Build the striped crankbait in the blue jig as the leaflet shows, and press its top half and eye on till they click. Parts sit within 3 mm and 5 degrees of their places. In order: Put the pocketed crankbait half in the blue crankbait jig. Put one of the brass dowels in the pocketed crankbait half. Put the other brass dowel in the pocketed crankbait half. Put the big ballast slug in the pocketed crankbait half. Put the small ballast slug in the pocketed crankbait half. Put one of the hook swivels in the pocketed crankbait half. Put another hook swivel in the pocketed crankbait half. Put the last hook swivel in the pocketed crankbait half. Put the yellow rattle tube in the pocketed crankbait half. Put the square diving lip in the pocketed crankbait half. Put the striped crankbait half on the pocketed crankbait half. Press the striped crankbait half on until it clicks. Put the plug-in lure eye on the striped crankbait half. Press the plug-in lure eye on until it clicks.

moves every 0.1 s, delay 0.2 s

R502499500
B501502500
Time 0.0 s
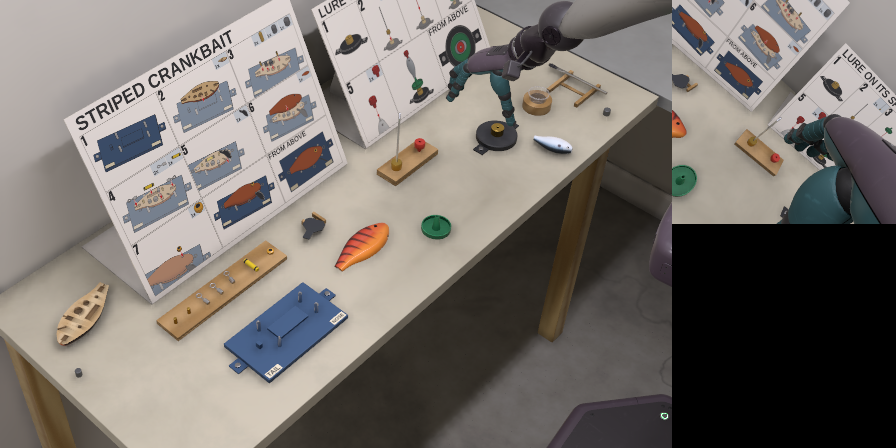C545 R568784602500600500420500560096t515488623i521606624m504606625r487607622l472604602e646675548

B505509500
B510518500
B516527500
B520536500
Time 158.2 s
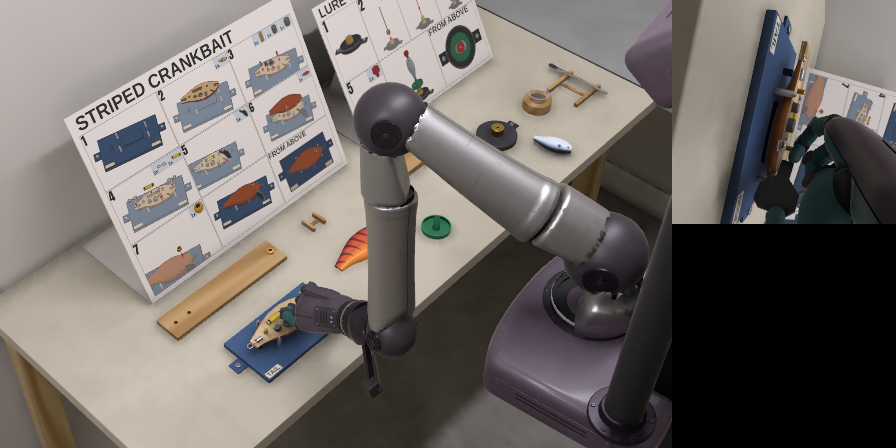C545 R498837534500557582400501500030t516516608i516576608m506545563r490542556l478542551e523720516

hold
R501501501
hold
R502501500
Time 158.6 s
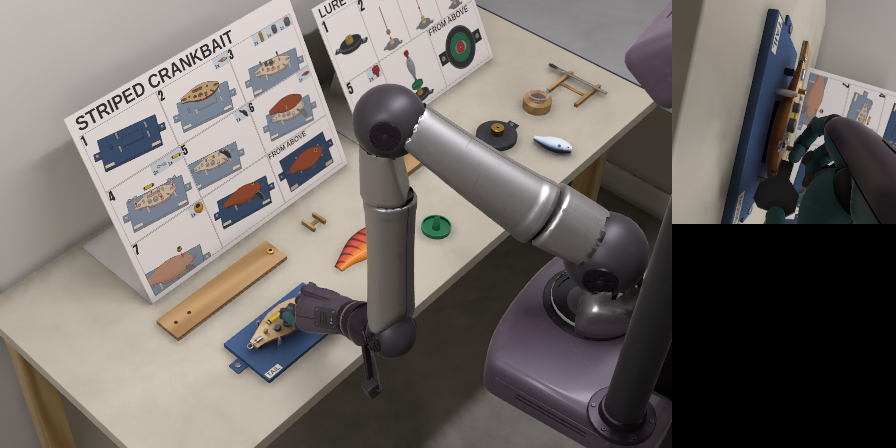C545 R498838535500557582400501500030t516516608i516576608m506545563r490542556l478542551e523720516

R502502500
hold
R501502500
hold
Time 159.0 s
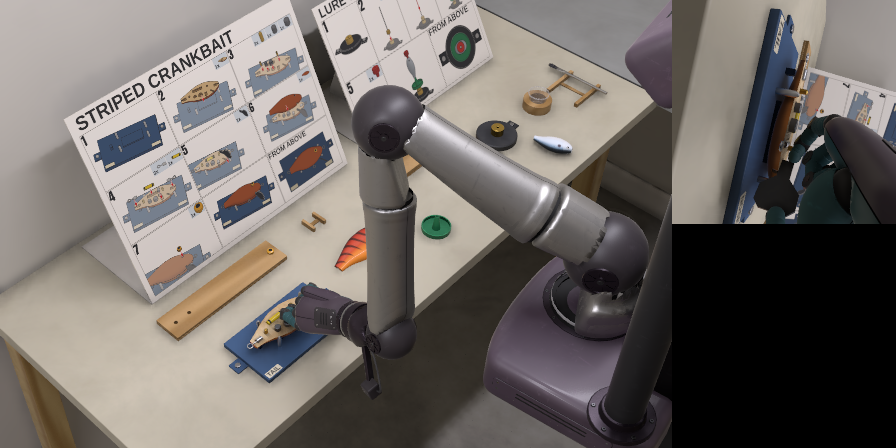C545 R498838535500557582400501500030t516516608i516576608m506545563r490542556l478542551e523721516

hold
hold
Rt500504499i500496499
Rt500499500i500499500
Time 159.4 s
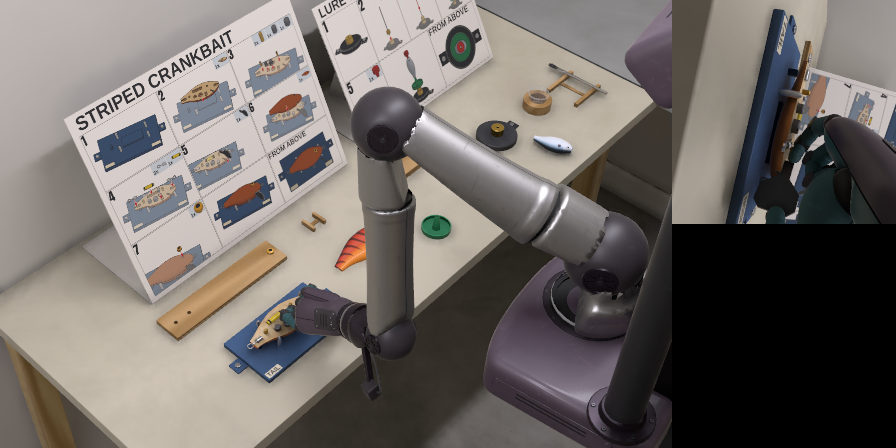C545 R498839535500557582400501500030t516516608i516576608m506545563r490542556l478542551e522721516

Rt500498503i500502500
hold
Rt499499501i499504502m500499502r500499502l500499501
Rt499500499m500498506r500499504l500498504
R501498499m500498507l501497504
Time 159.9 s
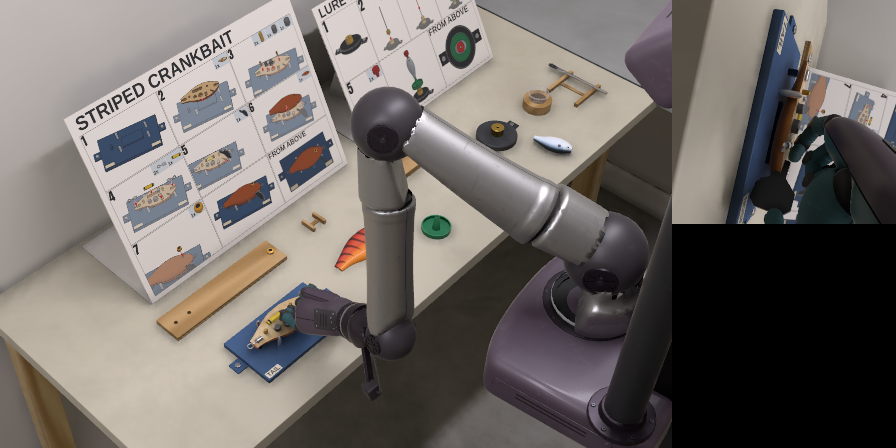C545 R498839535500557582400501500033t516514611i516578608m506545563r490542556l478542551e522721516

R501497498t500500499m500499507r500499506l501499505
R501495496m500500506
R502491494r500499504l500500503
R502487493r500500502
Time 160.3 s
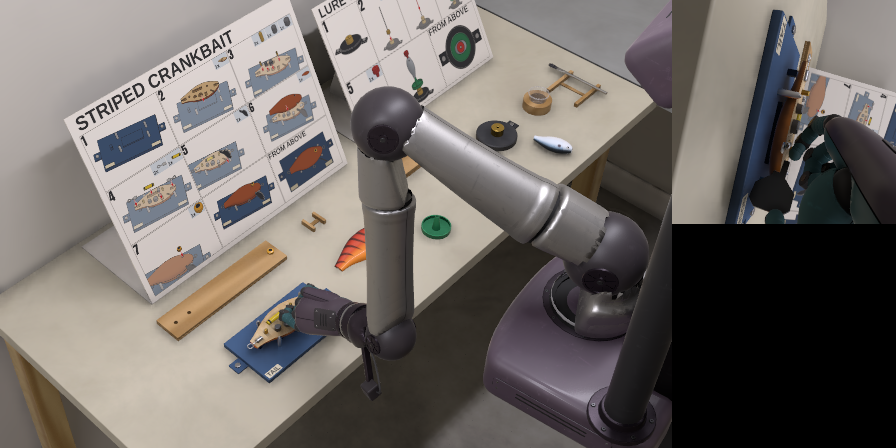C545 R498838534500557582400501500033t515514609i515580610m506543571r490540562l479539556e523721516

R502483493r500500502l500500502
R501481494
R501483496
R501487498
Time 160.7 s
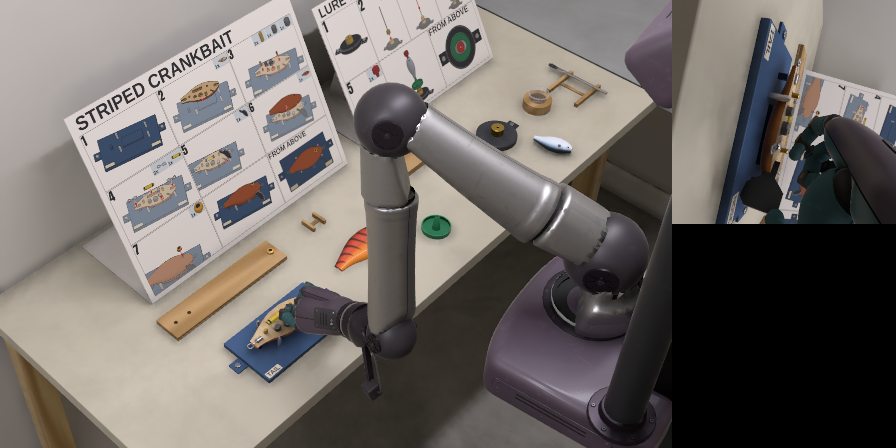C545 R498834532500557582400501500033t515514609i515580610m506543574r490540565l478539559e525716514

hold
hold
hold
hold
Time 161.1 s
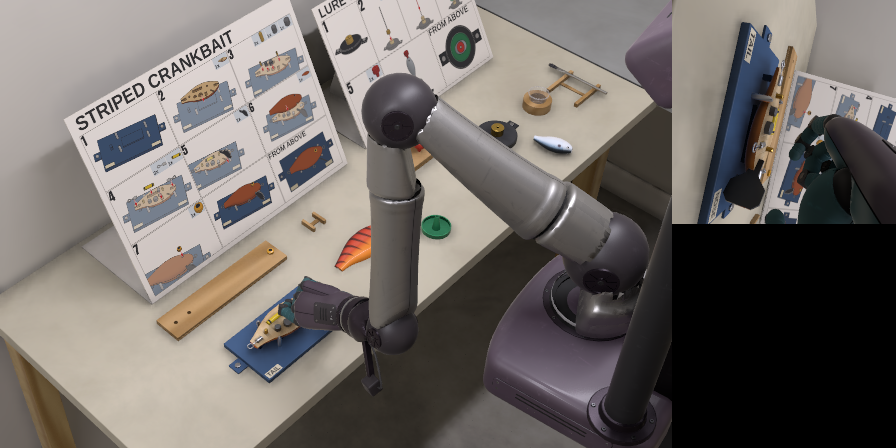C545 R498831531500557582400501500033t515514609i515580610m506543574r490540566l478540559e526713514

R503494506496503501500t500497504i500503504
R506490513491507501500
R511488528483513502500
R517489542477517503500i500500501e546465542
R522491555472521505500e557464549
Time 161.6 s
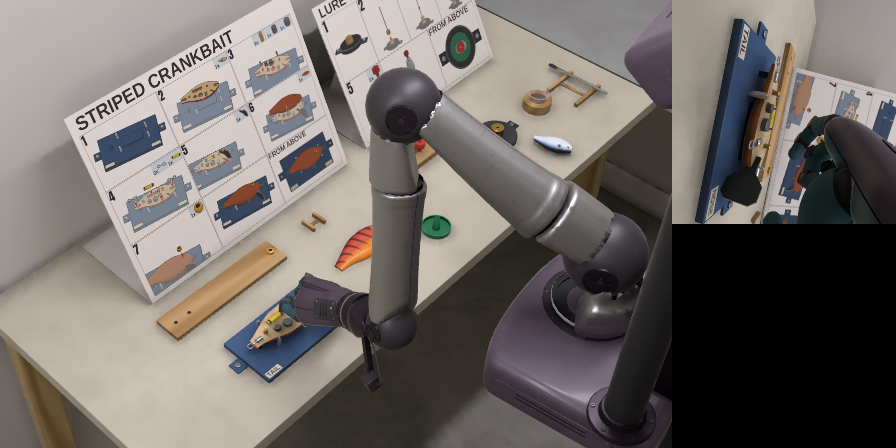C545 R499829533503561579400500504037t515511612i515583614m506543574r490540566l478540559e531709517

R526493563468524507500e565467550
R529494567467525509500e569473548
R530495568467526512500e570480546
R530498567468525514500e569490547
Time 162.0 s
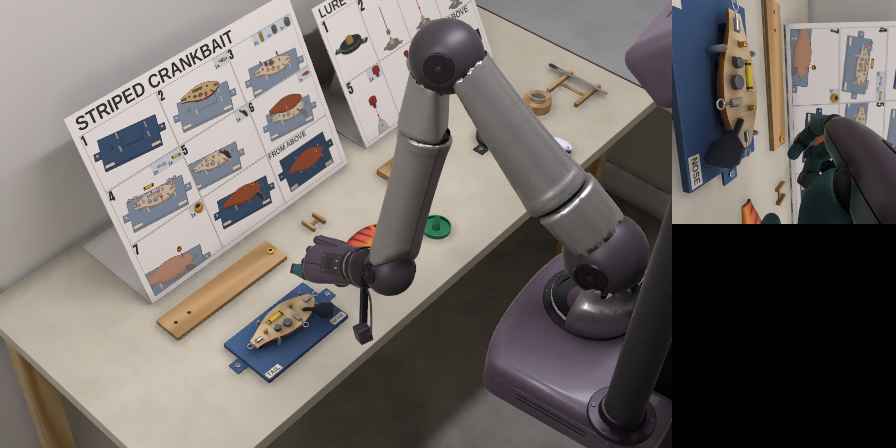C545 R505828549515582555404500527037t516511613i515583614m506543574r490540566l478540559e549698533

R530502565470525515500e568501548
R527507556474522515500
R523510545479518513500
R516512531485514511500
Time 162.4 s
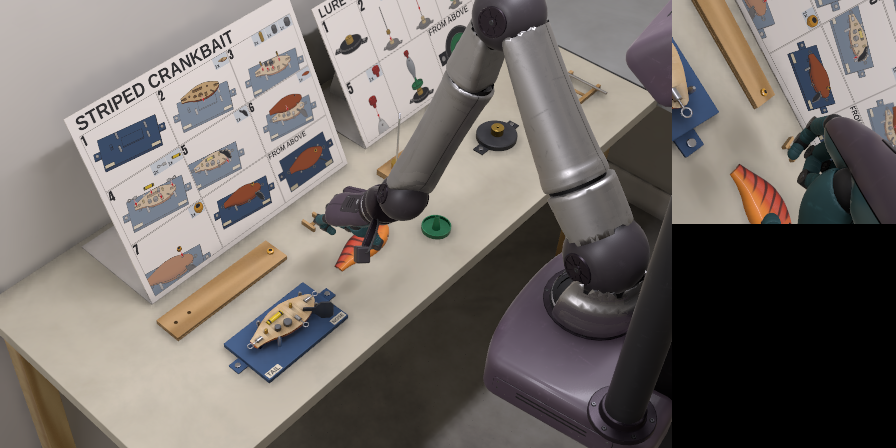C545 R514828569513597520415501552037t516511613i515583614m506543574r490540566l478540559e570697548

R510512519490510508500
R505511509494506506500
R503509503
R502506501
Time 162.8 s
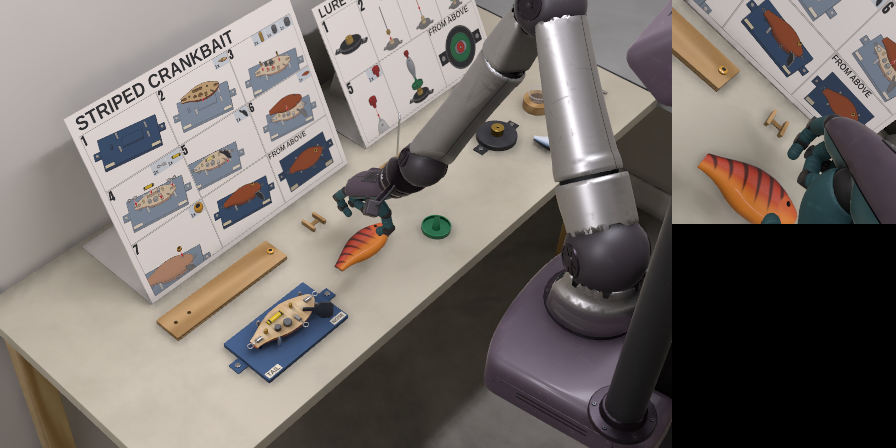C545 R518832578503600502424501564037t516511613i515583614m506543574r490540566l478540559e581702558

hold
R501501500500501500500
hold
hold
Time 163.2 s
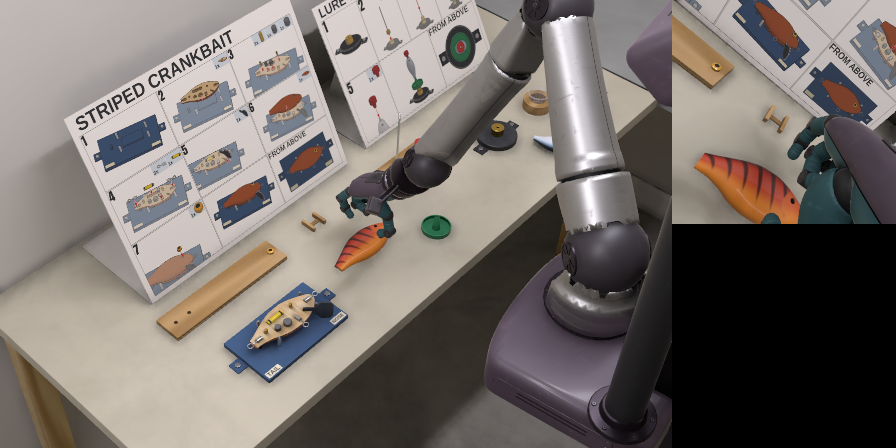C545 R519834579501600500425501566037t516511613i515583614m506543574r490540566l478540559e583705560

R500499499
hold
R500500499
R500508499
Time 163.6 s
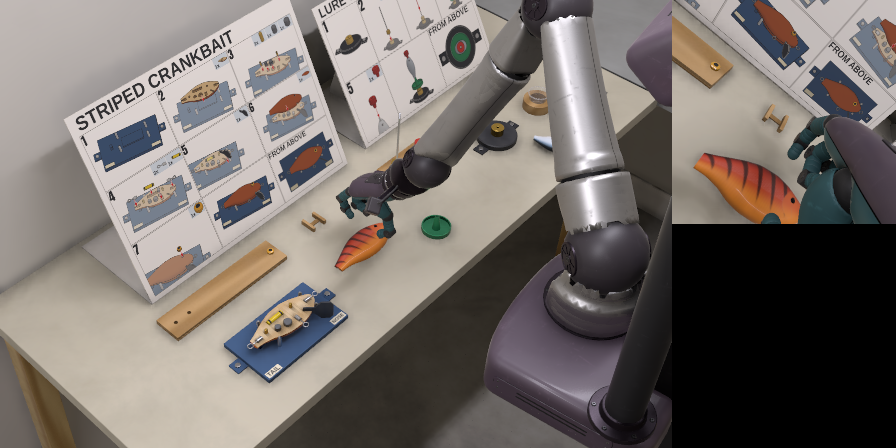C545 R519834579501600500425501566037t516511613i515583614m506543574r490540566l478540559e582704560

R500516499500499500500
R499524499
R499526499
R500524499
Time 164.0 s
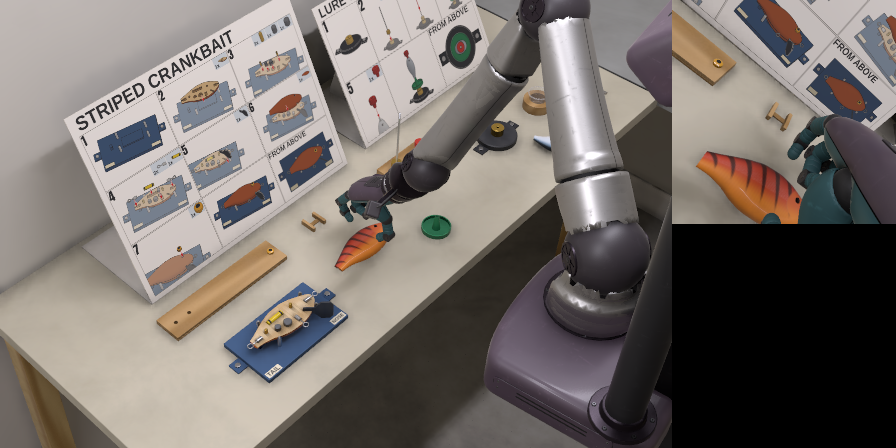C545 R518838579501600500425501566037t516511613i515583614m506543574r490540566l478540559e582708562

R500520498
R501514499
R501510499
hold
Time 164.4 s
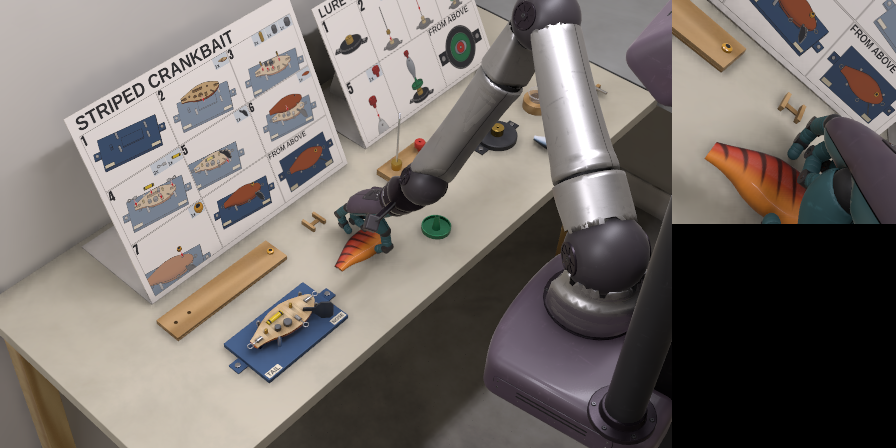C545 R518845578501600500424501566037t516511613i515583614m506543574r490540566l478540559e581715567

hold
R501502499499500500500
hold
hold
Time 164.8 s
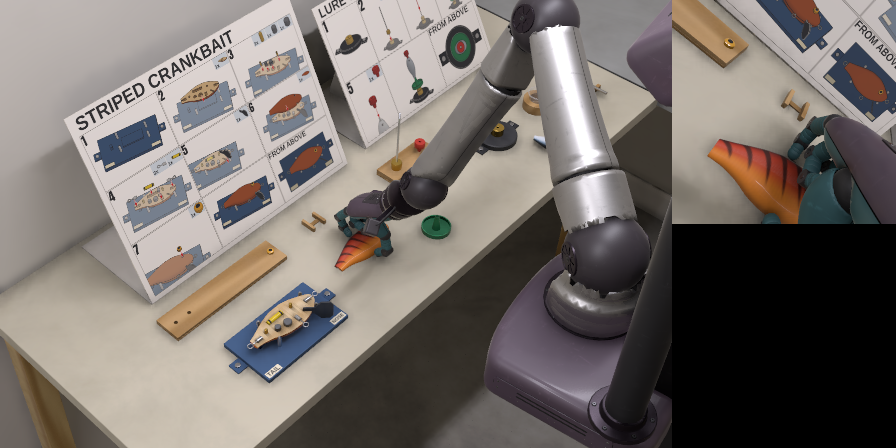C545 R518846579501600500424501565037t516511613i515583614m506543574r490540566l478540559e581716567

Rt499500501
Rt500504496i501495494
R501504499t501505494
R501505499t501505494i501495495
R501503499t500502502i500497502
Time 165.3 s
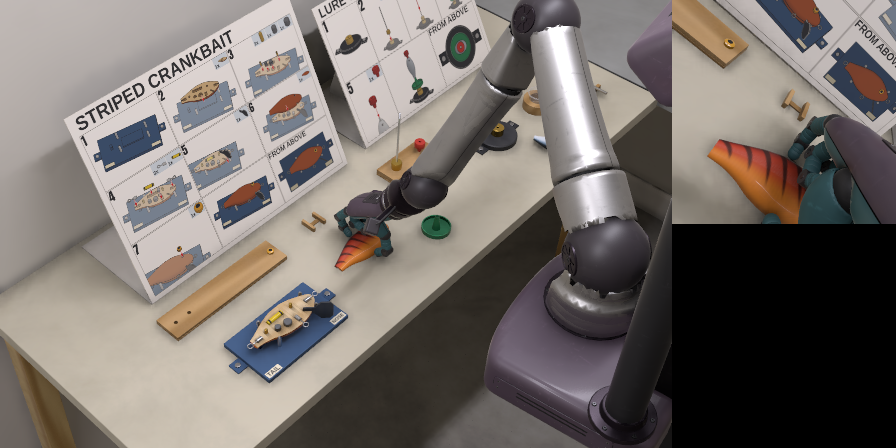C545 R518847578501600499424501565033t516513610i516580609m506543574r490540566l478540559e581717568

Rt499507502i500491501m500500498r500500498l501500498
Rt500514501i502485499m500500497r500500497
R501503499t500516499i502484497m500500497r500500497l501500497
Rt500516497i502484495m500500497r500500497
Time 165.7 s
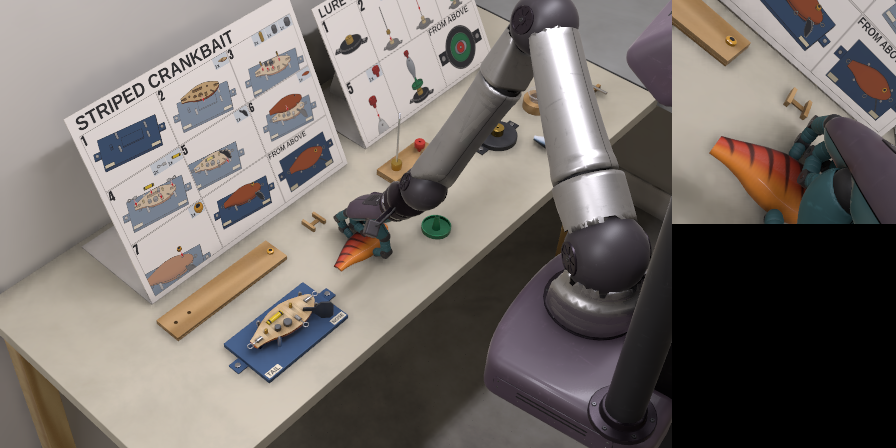C545 R518847578501600499424501565032t516514610i515579610m506543573r490540565l479540558e581717568

Rm500500497r500500497l500500498
Rm500500497r500500497l500500498
Rm500500497r500500497l500500498
hold
R502499499m500500497r500501497l500501498
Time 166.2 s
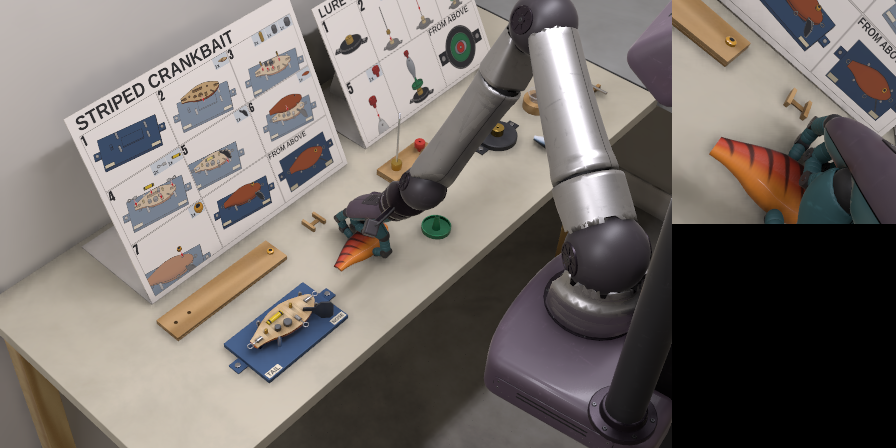C545 R518847578501600499425501566032t516514610i515579610m506544567r490540559l479540554e580717568

R501495499
R500486498e504488494
R498475494m500501498r499501499l500501499
R490465483500501500500
R480459470
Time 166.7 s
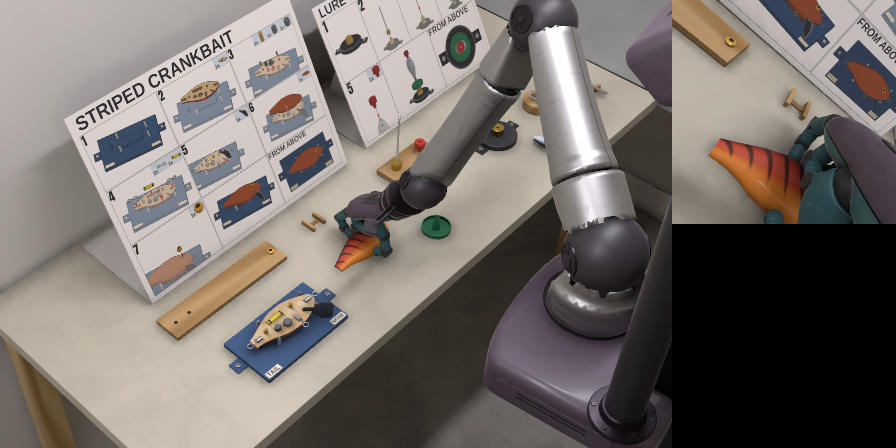C545 R518845578501600499425502566032t515514610i515579610m506544564r490541557l479541552e581714566

R469463455r500502499
R462472444500501500500e458473461
R457483437e454485465
R455491434500502500500e451495468
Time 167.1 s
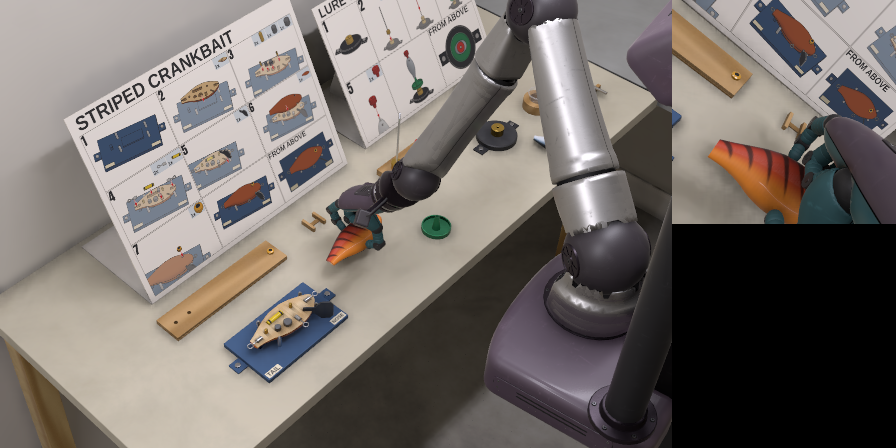C545 R511834569501600499425502566033t515514611i515579610m506545563r490542556l478542551e572702555

R455496433
R456499434
R460501439500501500500
R466503447e462511477
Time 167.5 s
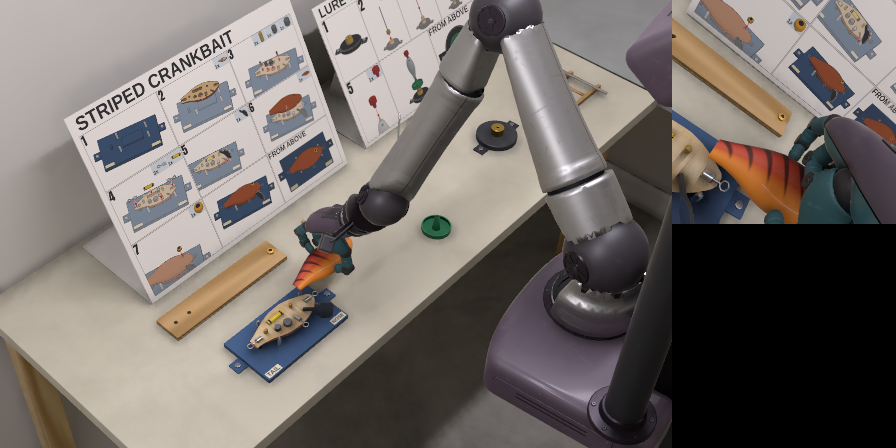C545 R497831548501600499426502568033t515514611i515579610m506545563r490543556l478542551e557701545

R474504460500501500500e471512484
R482505472
R490505483
R495505491
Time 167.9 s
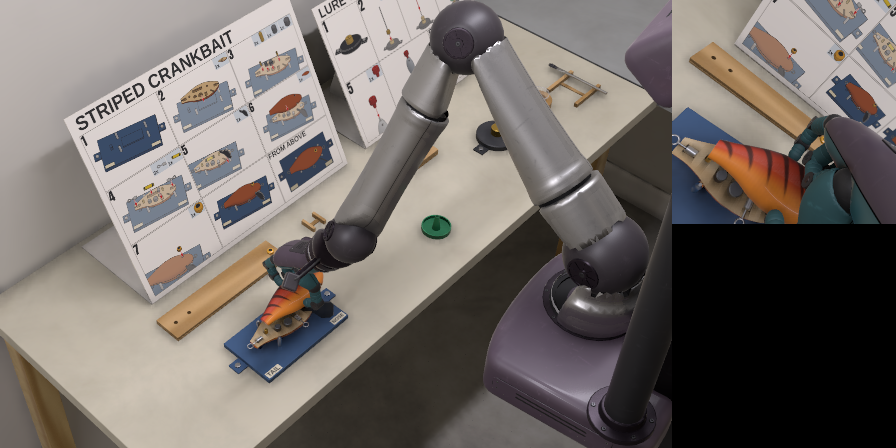C545 R486832532501600499427501568033t515514611i515579610m506545563r490543556l478542551e547704538

hold
R500502498
hold
hold
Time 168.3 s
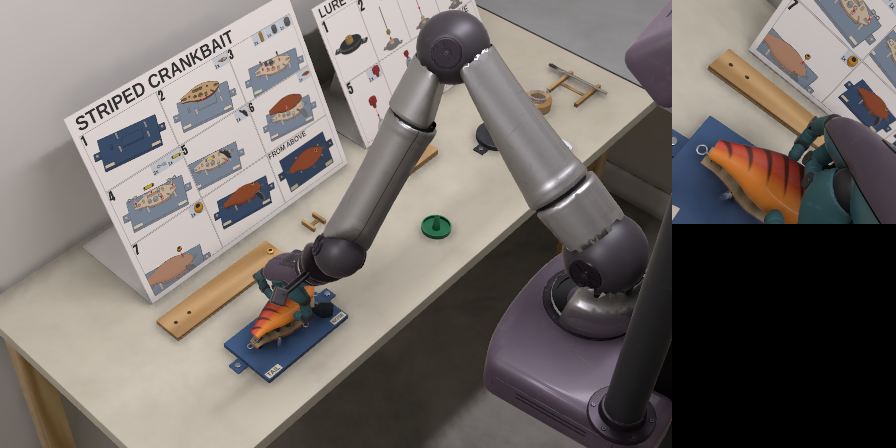C545 R484833529501600499427502568033t515514611i515579610m506545563r490543556l478542551e544706538

hold
R502503501500502501500
R502506501499503502500
R502507501
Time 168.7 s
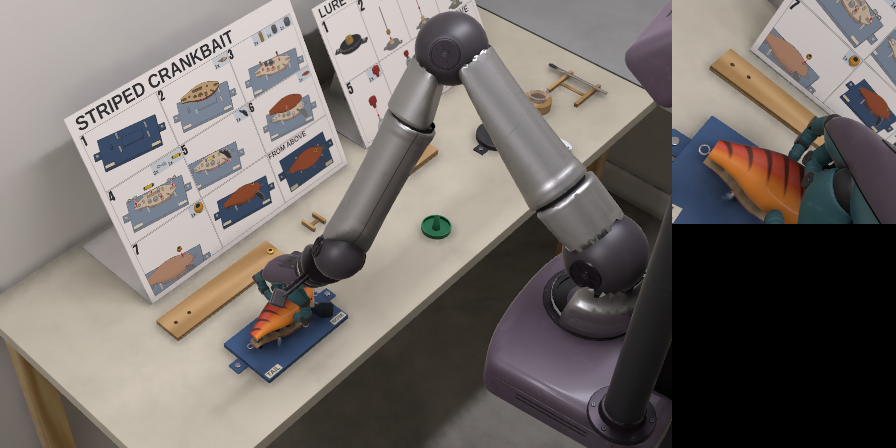C545 R484834529501600499427501569033t515514611i515579610m506545563r490543556l478542551e544706538

R501505501
R501504501
R501503500
R501503500
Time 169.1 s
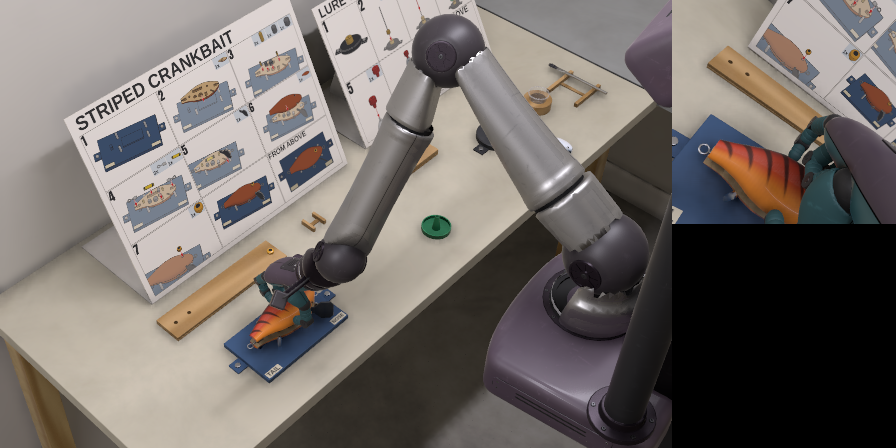C545 R484836529499600498429501570033t515514611i515579610m506545563r490543556l478542551e543708539

R501503500
R501503500
R502503500
R502502500
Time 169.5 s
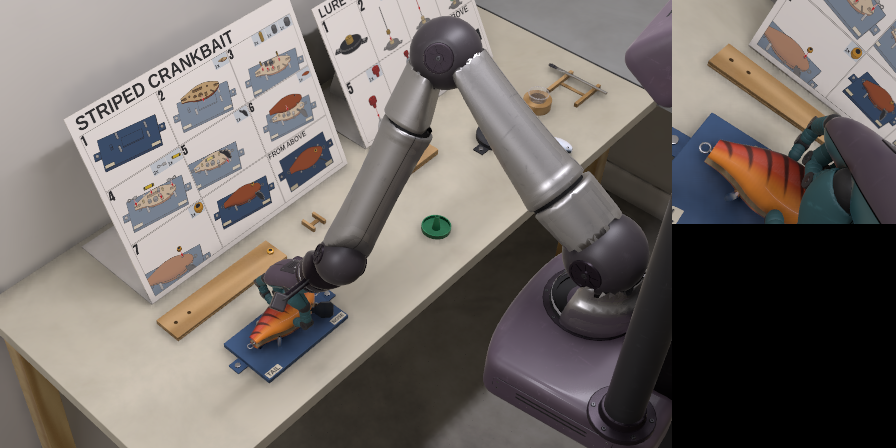C545 R484837529499600498429501570033t515514611i515579610m506545563r490543556l478542551e542710539

R501502500
R501502501
R501502501
R501502500
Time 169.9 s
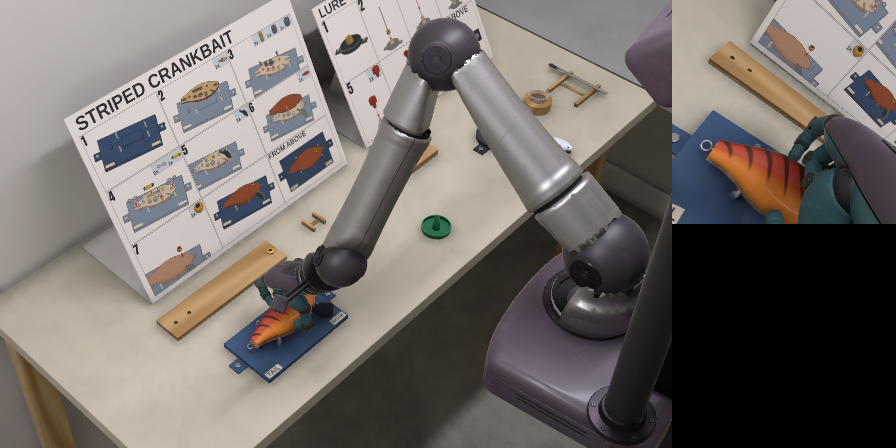C545 R484838529499600498429501570033t515514611i515579610m506545563r490543556l478542551e542710540

R501502500
hold
R501501500
hold
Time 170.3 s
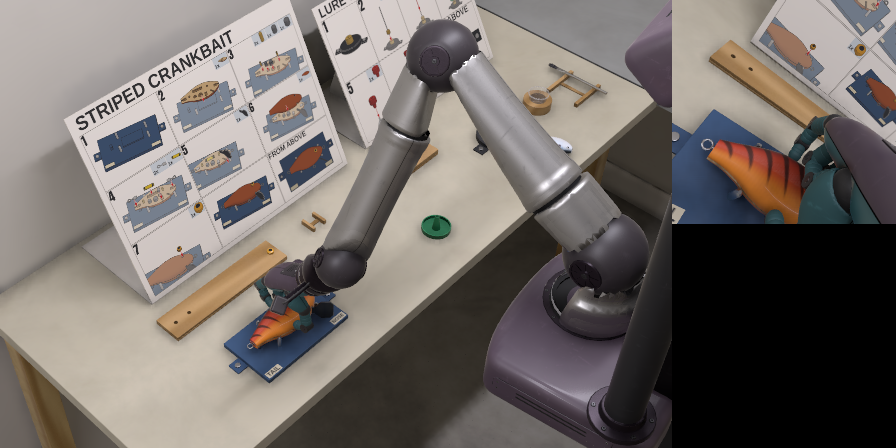C545 R484839529499600498429501570033t515514610i515579610m506545563r490543556l478542551e542711540

hold
Rt501508499i501492499
Rt501500500i500499500
Rt500498503i500502504
Rt499498504i500503505
R502500500
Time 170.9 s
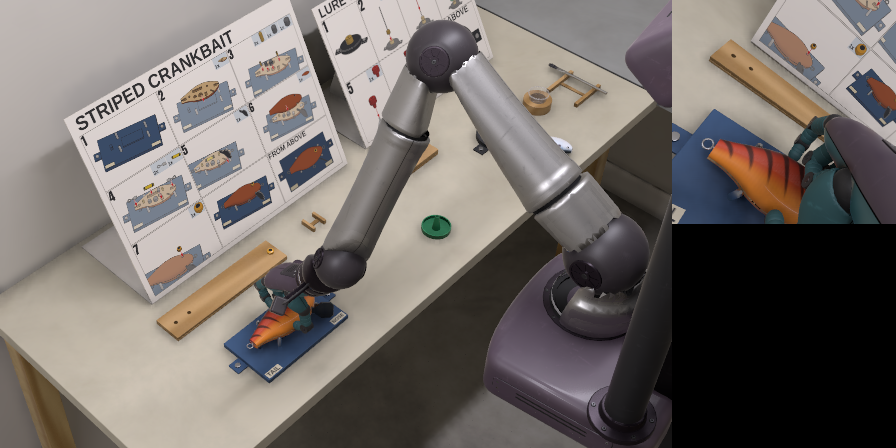C545 R483839529499600498429501570034t515513611i515579610m506545563r490543556l478542551e541711540

hold
R502497500t500499502
R501494500
R501491500
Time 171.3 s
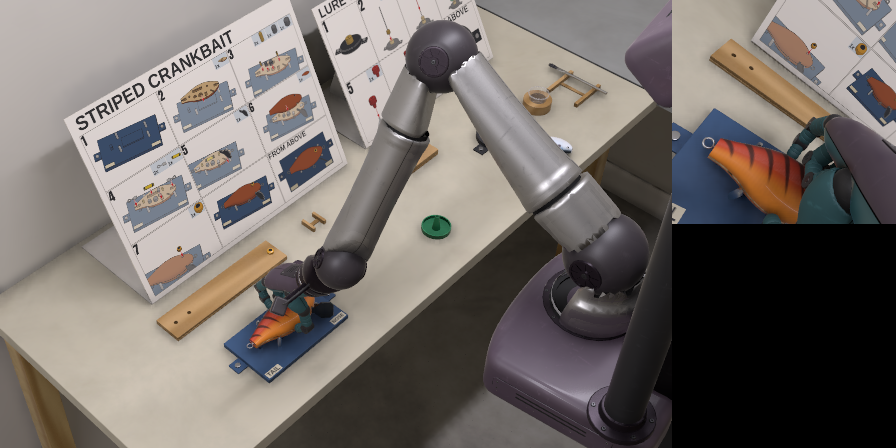C545 R484839529499600498429501570037t514511615i515582615m506545563r490543556l478542551e541711540

R501490500t501500499i500500501m500499502r500499502l500499501
R501490500i500501501m500499506r500498504
R501491500t500499499r500499503l501498505
Ri500501500m500500506r500499506l500500504
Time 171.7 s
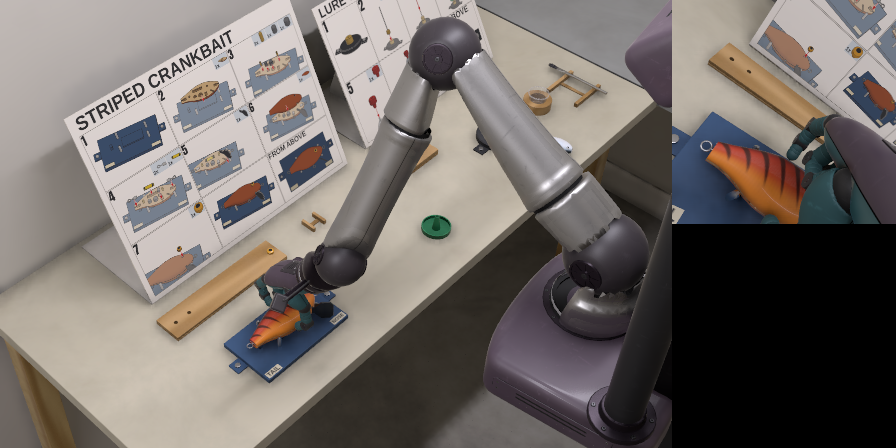C545 R484837529499600498429501570037t515511615i515583616m506544565r490542558l478541552e543709539

R502496500m500500506l500499503
Rr500499505l500500502
Rr500500502
Rr500500502l501500502
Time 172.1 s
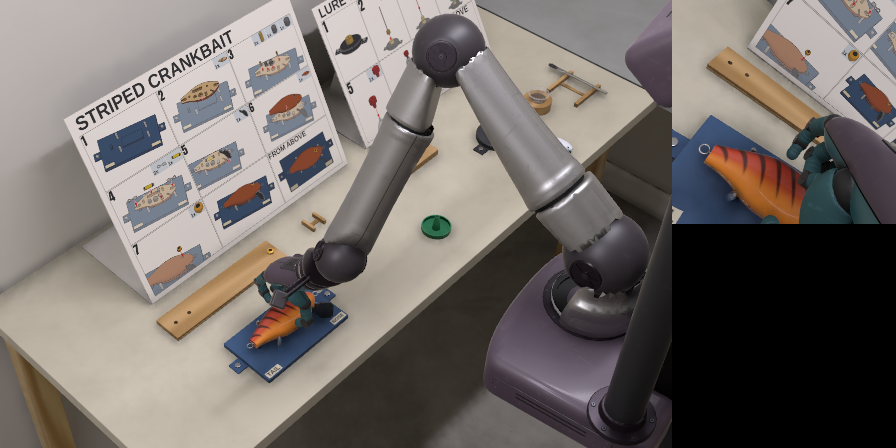C545 R484835529499600498429501570039t515510615i515584616m506543573r490540564l478540557e543708538

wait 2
Rt501510492i501489491l500500501
R501499501501500500500t502512492
Rt501510493i501491494
R501500500t501506498i501494499
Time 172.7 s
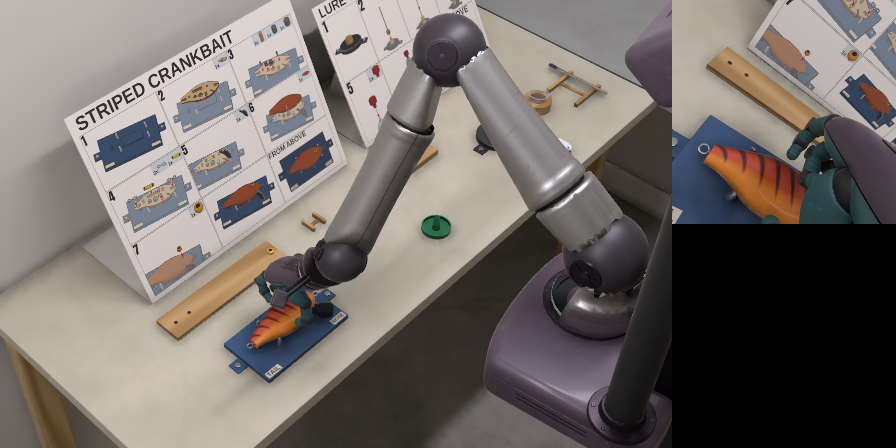C545 R484835529499600498429501570029t515516611i516576611m506543574r490540566l478539559e544707538

R501500500t501502499
Ri501496500
R501500500i500498500
R501500500501500500500t500503500
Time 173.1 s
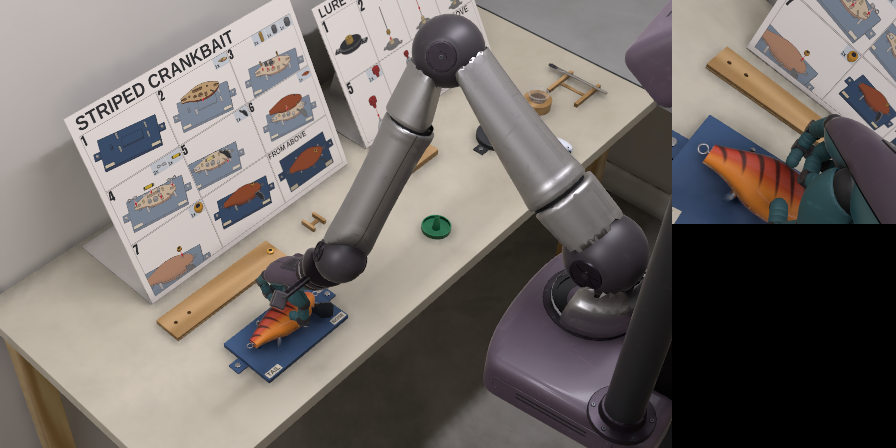C545 R484835529500600499429500570018t517523606i517569608m506543574r490540566l478539559e543708538

Rt499500500i500499500
R501500500t500505499i501494498m500500499r500500499l501500499
R501501500t500501499i500498499m500500501r500499500l501500500
Rt501506499i501495498m500500498r500500498l500500499
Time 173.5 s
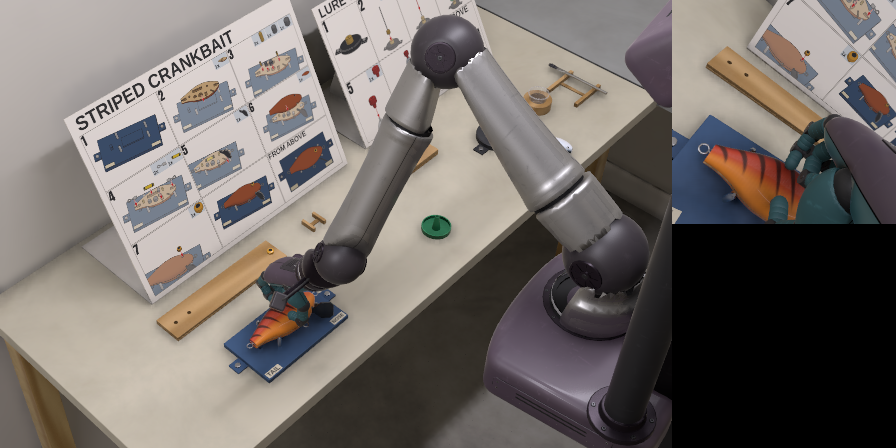C545 R484835529500600500429500570015t517525606i517566607m506543574r490540566l479539559e543708538

R501502500t500500501i499503501m500500501r500500501l500500501
R501503500
R501504500r500500501
R501505500
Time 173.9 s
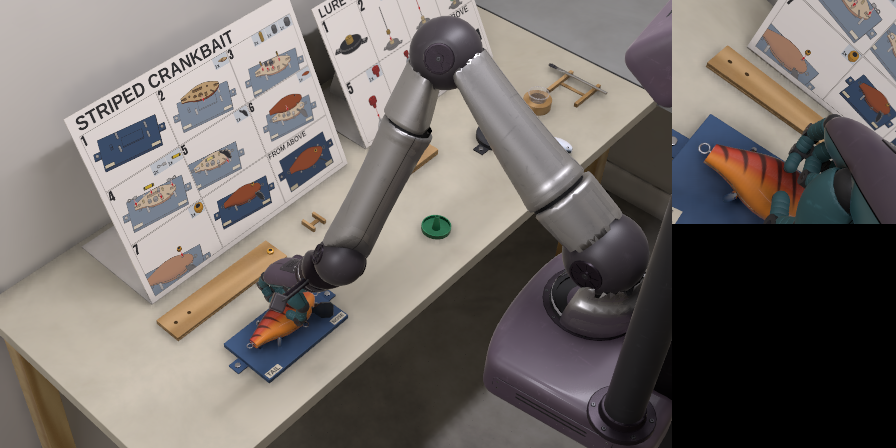C545 R483836529500600500429500570012t517527606i517565607m507543574r490540566l479539559e542708538

R501505500i500501500
R501507500
R501508500i500501501
R501510500
